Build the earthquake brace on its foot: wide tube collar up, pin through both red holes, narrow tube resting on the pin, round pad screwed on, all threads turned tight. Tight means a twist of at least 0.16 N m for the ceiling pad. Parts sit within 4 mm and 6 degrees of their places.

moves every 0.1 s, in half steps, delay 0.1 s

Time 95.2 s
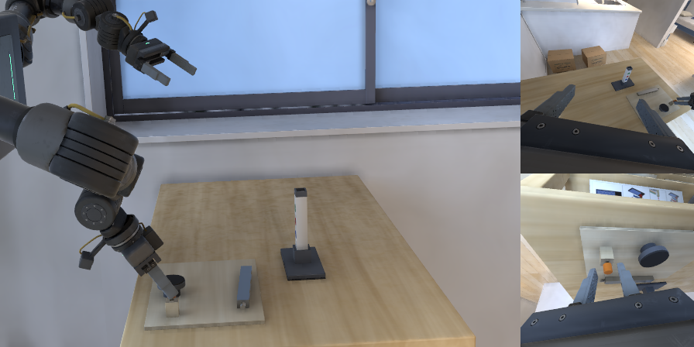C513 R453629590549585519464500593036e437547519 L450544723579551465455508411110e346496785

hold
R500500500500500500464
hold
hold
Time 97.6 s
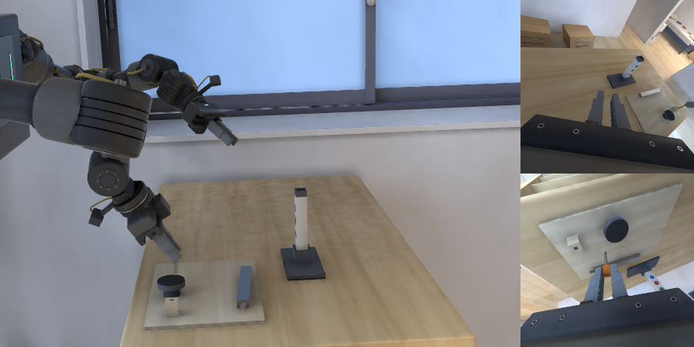C513 R455614603546584529493471595014e443536526 L482589713564557448449481416014e386564774

R509506543530530513500 L550582428505518511500
R511506541528528513500 L550578424509520509500
R511504541528528513500 L549576422513520509500
R511502539528528513500 L551570420517522508500
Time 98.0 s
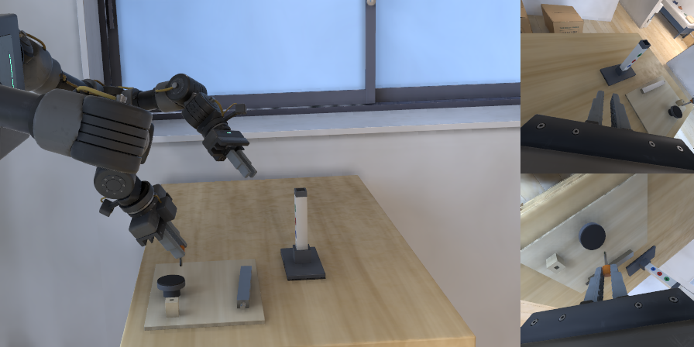C513 R457615612545582536515453587014e443542527 L492605698552563443439481423014e403571760

R509502539530528513500e494524505 L555568417521526506500
R510504537530528513500e492528503 L555560419525528503500
R510502537530528513500 L553554419528528501500
R512502537528528513500 L550544428528526499500
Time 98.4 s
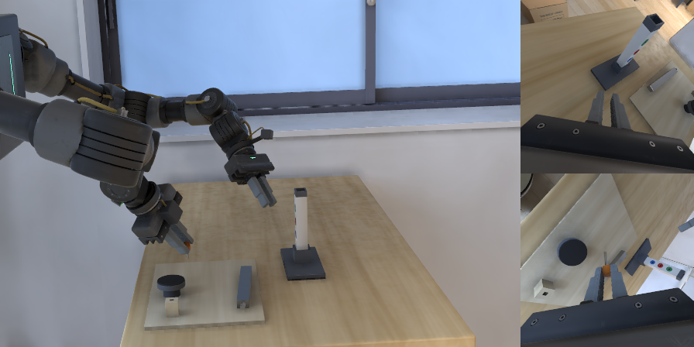C513 R459616619546578543536440571014e442548528 L503618682539573444427488433014e422569742

R512500537528528513500 L543540437528524499500
R512500537528528515500 L533544454522518497500
R512500535530528515500 L522552467514510498500
R514500533530528515500 L512556482506504499500
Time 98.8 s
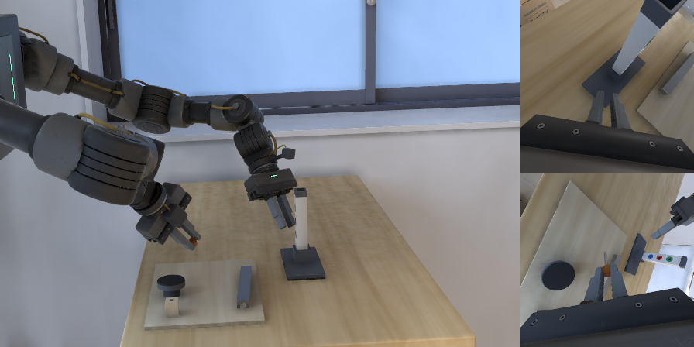C513 R462616627547574548554433550014e440554530 L511627670532581451417499444014e433565726

R514500533528528515500 L507550489
R514498533528528515500 L504538496
R514498533528528515500 L500528500
R516498530530528515500 L500516502
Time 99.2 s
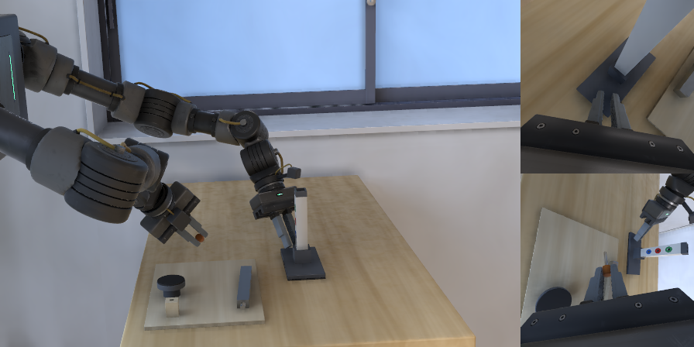C513 R464616633549569553569432525014e438561531 L512636668532582452416500445014e434566721

R516498530530528515500
R517498528528528515500e489530511
R519498528528526515500e491526513
R521498528530526515500
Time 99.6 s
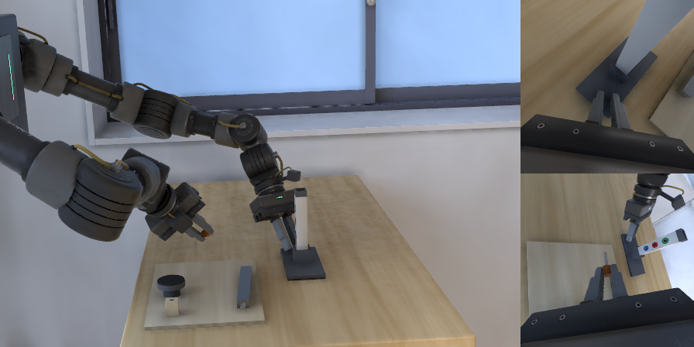C513 R467616639553564556578437498014e436567534 L512637668532582452416500445014e434566721

R519498526530526517500
R519498524530528517500
R521496524528528517500
R519498522528526515500
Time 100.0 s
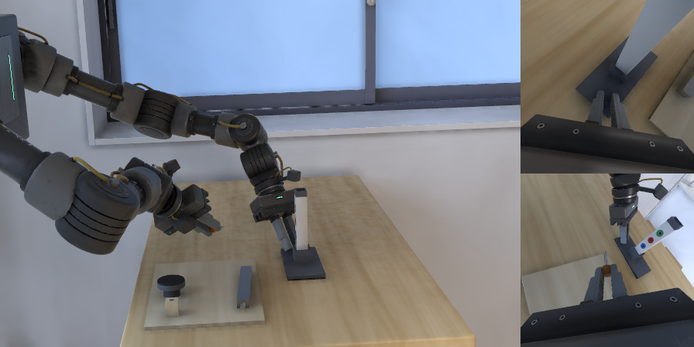C513 R471615644556559558582450472014e433574536 L512637668532582452416500445014e434567721

R521498522528526515500
R520500518530526515500
R522498518530526517500
R520500516530526517500e484528518
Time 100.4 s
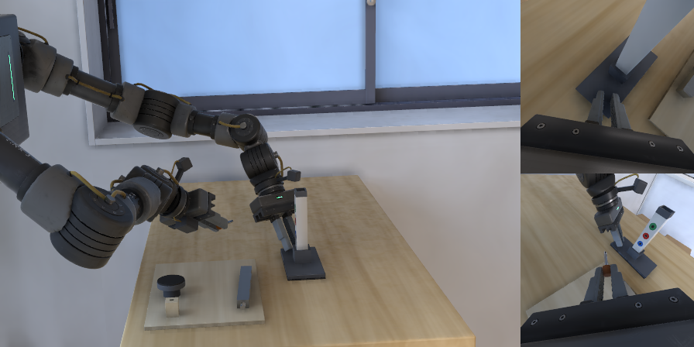C513 R475615648561554559579466449014e429581540 L512637668532582452416500445014e434567721

R522498516530526515500e484526520
R522500514530526515500e482528520
R520500514530526515500e478530523
R521500512530526515500e478530523
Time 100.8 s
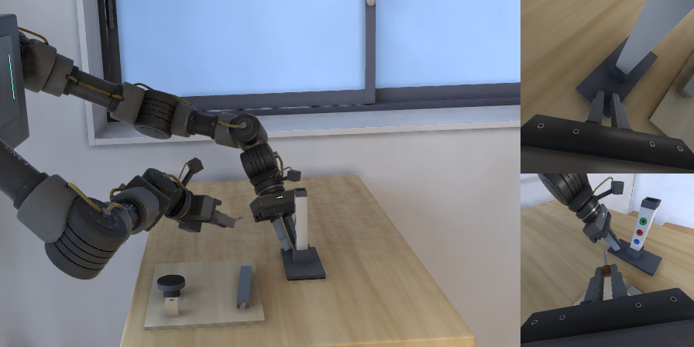C513 R479614651566548558571487430014e426586544 L512637668532582452416500445014e434566721

R521502510530526515500e479528525
R521500510532526516500e481528524
R521502508532526514500
R521502508530526515500
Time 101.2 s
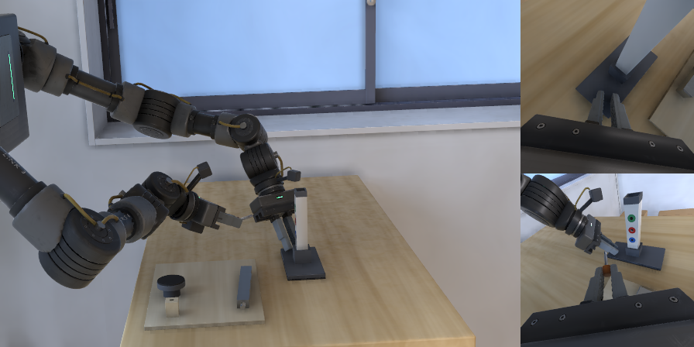C513 R483614653571544555557510419014e422591549 L512637668532582452416500445014e434567721

R523502505530526515500
R523502503530526515500
R522502501530524515500
R522502501530524515500
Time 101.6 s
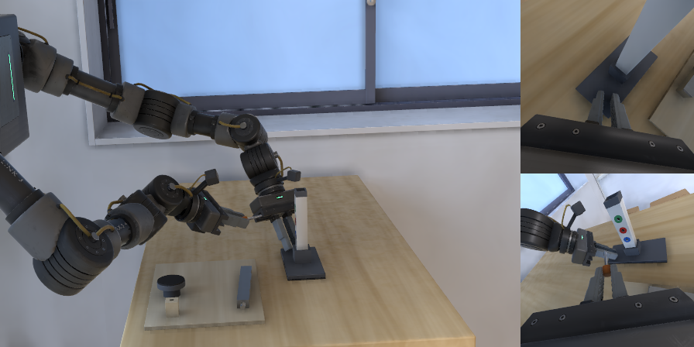C513 R487615654576540551538535415014e417596554 L512637668532582452416500445014e434567721

R522504501532526514500
R522502499532526514500e483514530
R522504497532526514500
R526502497530524513500
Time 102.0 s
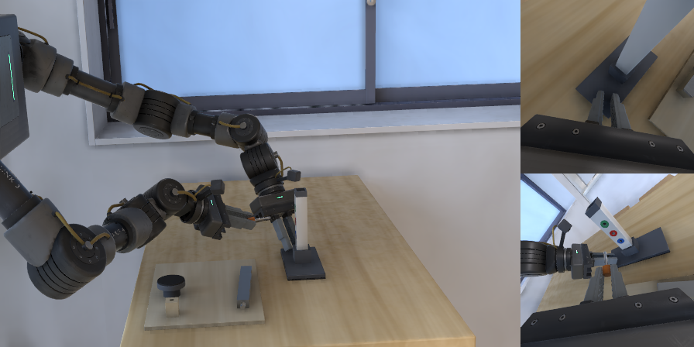C513 R491615654580538546521554419014e414599560 L512637668532582452416500445014e434566721

R530506499528524513500
R538502500523518511500
R542502499515512508500
R532502500508506503500
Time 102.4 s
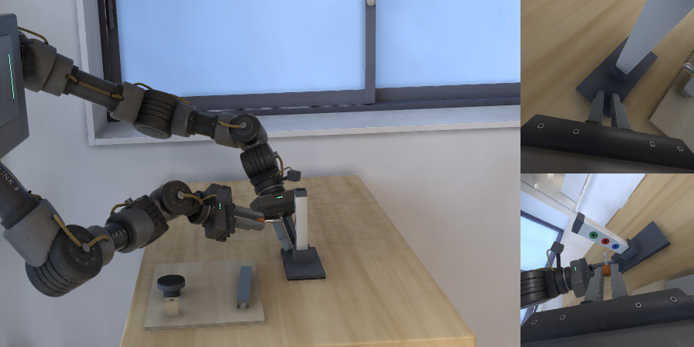C513 R497615654583537541505569428014e412601566 L512637668532582452416500445014e434566721

R516502500
hold
R502500500
hold
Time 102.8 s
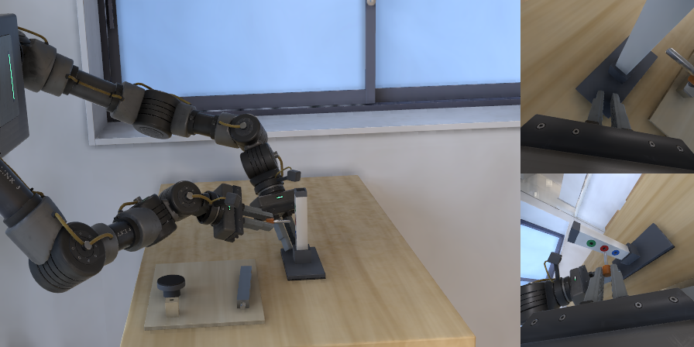C513 R500615654584536541504571430014e412601567 L512637668532582452416500445014e434566721

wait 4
R504502500
hold
hold
hold
R502502502
R506502501498500500500
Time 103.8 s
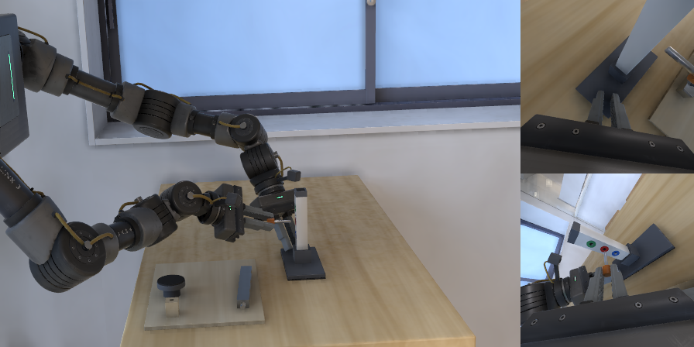C513 R501616654584536541503571429014e412600567 L512637668532582452416500445014e434566721

R510502503
R514502500
R512504501
R512502501
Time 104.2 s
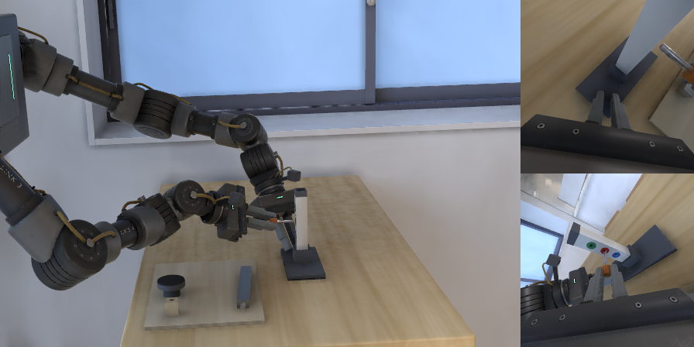C513 R503616654584537540504570429014e413600568 L512637668532582452416500445014e434566721

R512502501
R512502501
R512502499
R514502500e512492501
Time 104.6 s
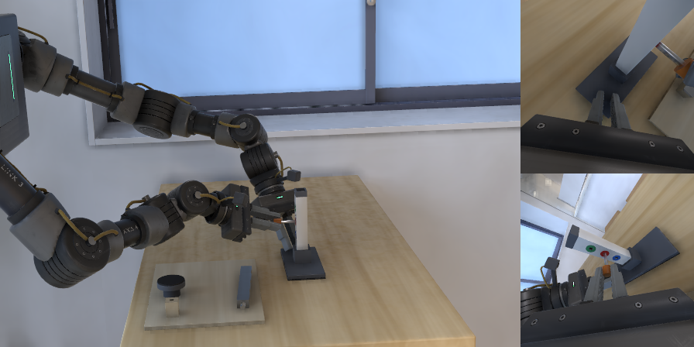C513 R505616654584537540504570429014e414599569 L513637668532582452416500445014e434566721

R514500500
R514502500
R514502500
R514502500
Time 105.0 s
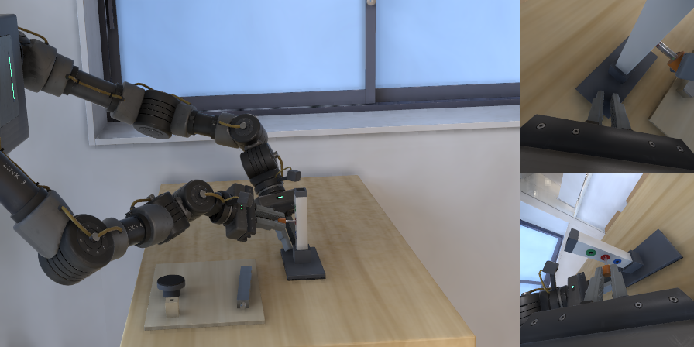C513 R507616654584536540504570429014e416598569 L513637668532582452416500445014e434566721

R514502500
R514500500
R514500500
R514502500
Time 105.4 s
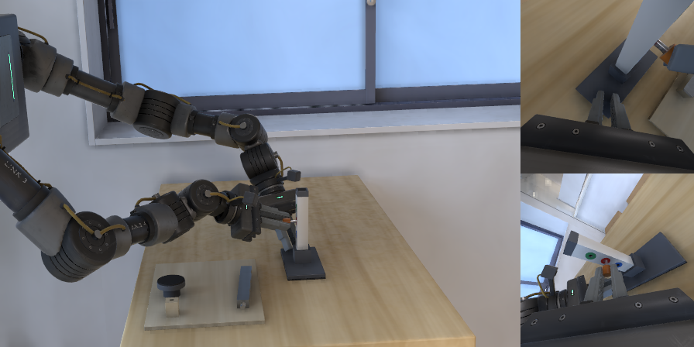C513 R510616654584537540503570429014e417597570 L513637668532582452416500445014e434566721

R514502502
R514502500
R512500501
hold
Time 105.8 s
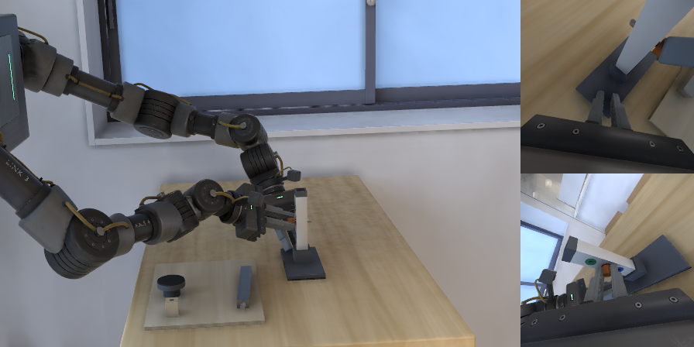C513 R512616654584537540504570429014e418596571 L513637668532582452416500445014e434566721

hold
hold
R502502500498500500516 L498504500
L500502500
R502502500500500500500 L500500500
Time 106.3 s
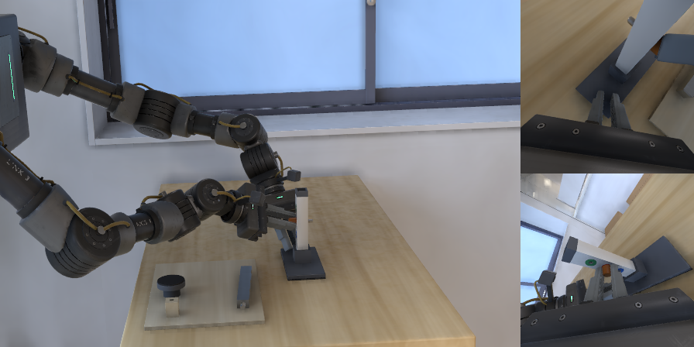C513 R513616654584537540504570428022e418596572 L513637668532582452416500445014e434566721

R498500498 L498498500
R477496495 L496482504
R456488487 L493462509500500500529
R443472478502502504500 L487446512500502500500
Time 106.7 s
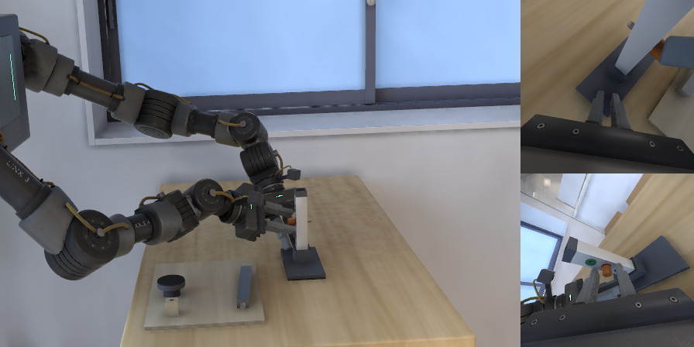C513 R509615653584537540503570429030e416598569 L512634669532582452417500445014e433566723

R444452470505506506500e485512459 L477444509500506500500
R453430457509510509500e491506461 L458456501498514498500
R460416446512516513500e496502464 L440470487496522498500
R458412430512520517500e498500466 L423480463496530498500
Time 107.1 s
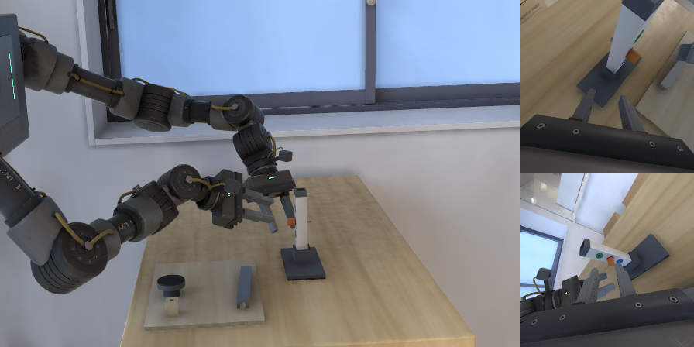C513 R499603645584540537495574433030e414600561 L504625669528581449412501452043e430565732

R455420423512524517500e510490463 L423478441496534498500
R456440418512524515500e525474451 L433482427496532500500
R459456424512524513500e555444439 L451486425498528500500
R462472432509522511500e594396425 L465490427500522500500
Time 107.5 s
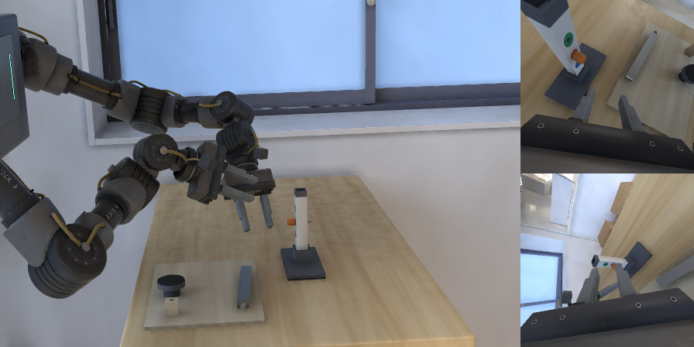C513 R490590630584546528477577441030e418595552 L492621657518580443404501471043e430566731

R465482438507520511500e617350418 L476492434500518500500
R471492437505520509500e610328423 L483494440500514502500
R472498435505520507500e581340436 L487494443500514502500
R468500429507522507500e552362444 L486494435500514500500
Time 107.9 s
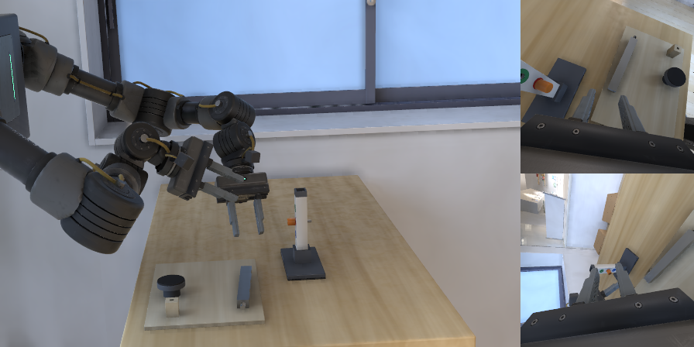C513 R484588618585549519466579448030e438565537 L488620645511580441402500482043e433565724

R454504413509528509500e530374446 L487496419502516500500
R444508396509534511500e518384450 L488494399502518500500
R440516384509536511500e500416446 L493492388504520500500
R443522390509534509500e479466436 L495500388504518500500
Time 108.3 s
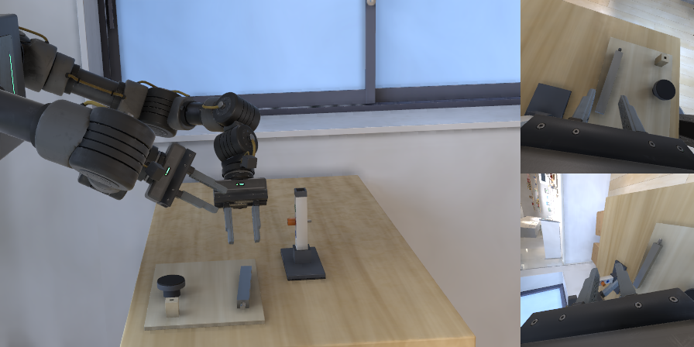C513 R474590599584554505452579462030e442542526 L486619626504581441400500494043e439563708

R454522413509528507500e467504439 L498510398504514500500
R467518439506520503500e468518453 L500522413502510500500
R484510470502512502500 L499532442500506500500
L500534466500502500500
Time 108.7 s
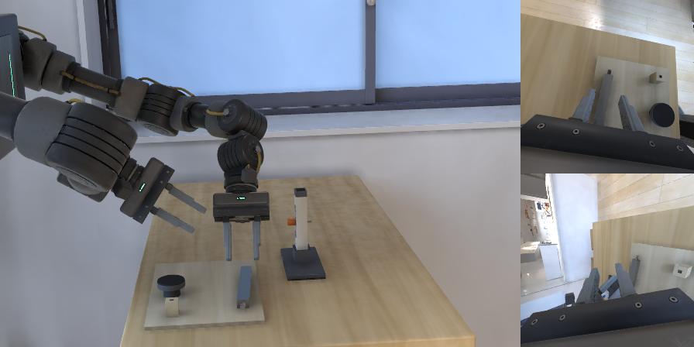C513 R467593586583556495445579473030e437543517 L485623608499582443400500502043e441559689

L500522486
hold
hold
hold
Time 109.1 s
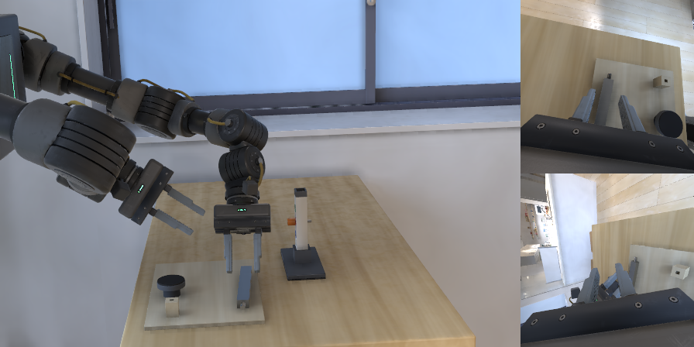C513 R467593586583556495445579473030e437543517 L485625607499582443400500502043e441559686

hold
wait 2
R498498500
hold
hold
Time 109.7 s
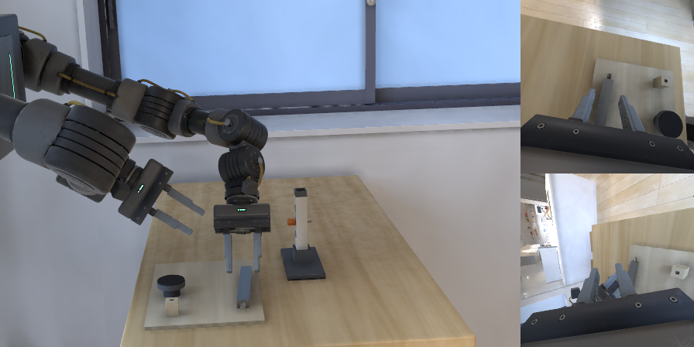C513 R467593586583556495445579473030e437543517 L485625607499582443400500502043e441559686

R498500500
hold
hold
L499512494500502500500
L498526486
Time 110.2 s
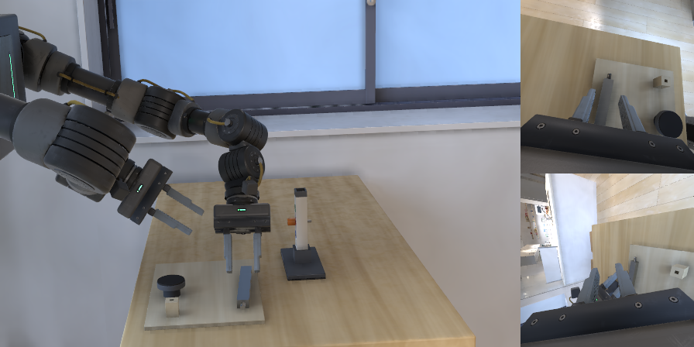C513 R466593586583556495445579473030e437543517 L485625607499582443400500502043e441559685

L499540478
L499546474
L499544476500500500500
L498534482
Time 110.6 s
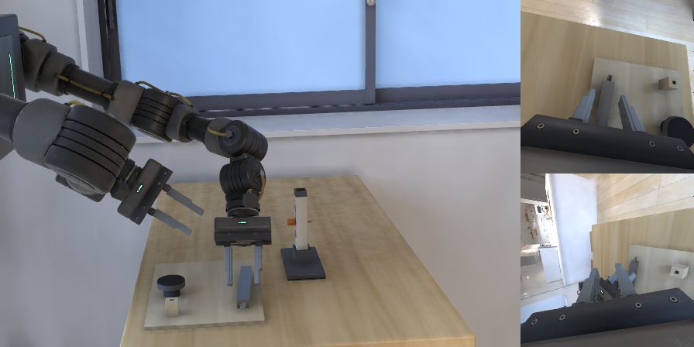C513 R466593586583556495445579473030e437543517 L485634602498582443400500503043e439560676

R500500500 L501518490
hold
hold
L500500500500500500460
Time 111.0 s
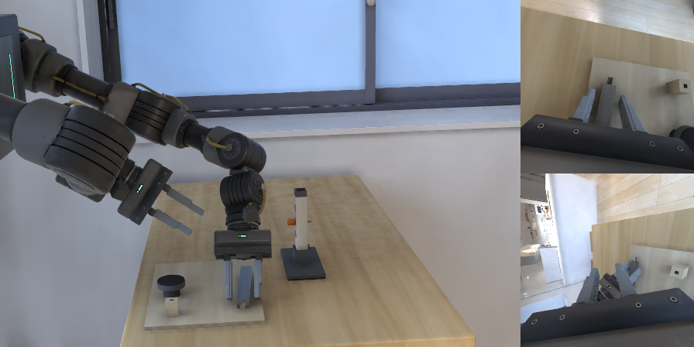C513 R467593586583556495445579473030e437543517 L485637601498582443400500503043e438560673

L500500500500500500460
L498500500500500500460
hold
L500500500500500500473
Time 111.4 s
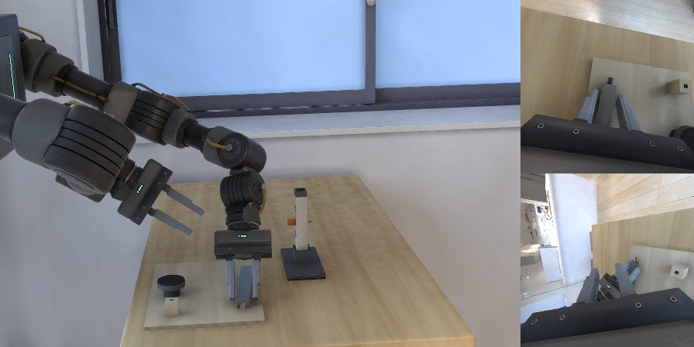C513 R467593586583556495445579473030e437543517 L485637601498582443400500503023e438560673

L500500500
hold
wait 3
Re502496502
Re509482509
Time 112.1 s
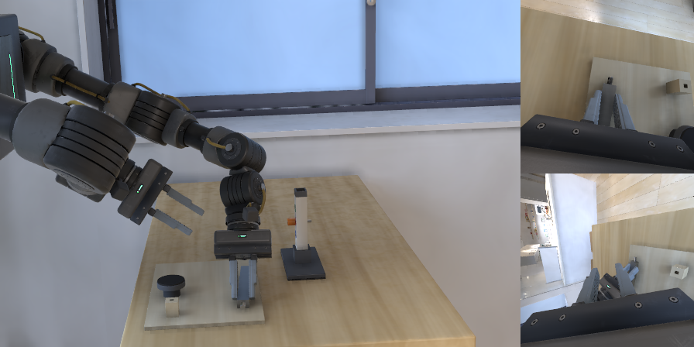C513 R467593586583556495445579473030e437543517 L485637601498582443400500503022e438560673

Re516472514
R500498502498498500540e516470518 L500494500
R505500507498490498540e507476507 L500474500
R510500513496482496540e502482496 L506452501498498498500e511488543
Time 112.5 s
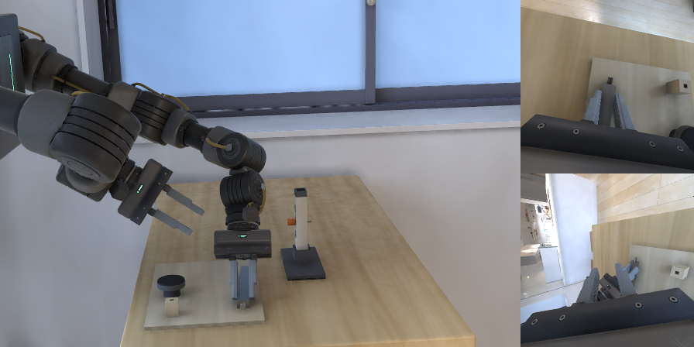C513 R467593586583556495445579472030e440537520 L485636601498582443400500503022e439560674

R514500518491472495540e494482487 L519432504493492493500
R517498524487464495534e492480483 L531424508488486485500
R517500528487460495500 L544420513484478480500
R513502527487464495500 L548428515483478478500
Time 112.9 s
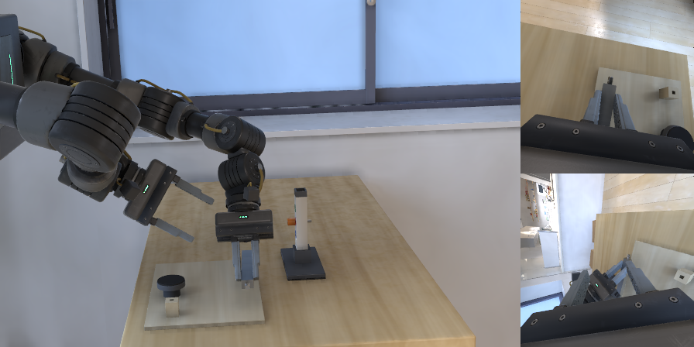C513 R470593590584553509455578457078e439534517 L490623602508579439400507496022e441560688

R508502521491470495500 L538444512486480482500
R503502524494474497500e526428533 L529456509488484485500
R504504514494480499500e538386564 L523466509489488489500
R507500511492480499500 L525464511488488487500
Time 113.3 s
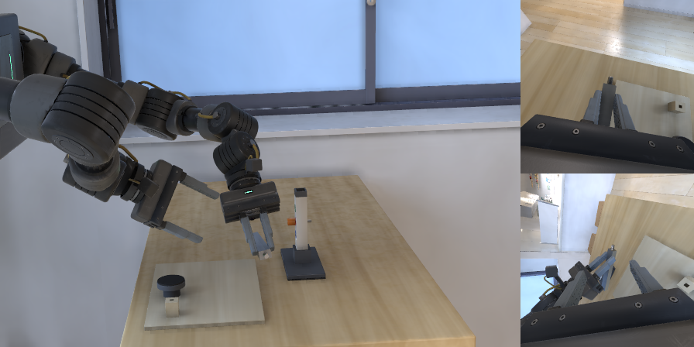C513 R471594595582552523467576444078e442522521 L497612604525571434403517482022e440563698

R506506513488474499500e490486481 L533452520486482483500
R502512516486466500500e474526449 L539438520483478478500
R502512518486462500500e474526449 L543430521483476476500
R501510522484460500500e477516460 L541430525481474476500
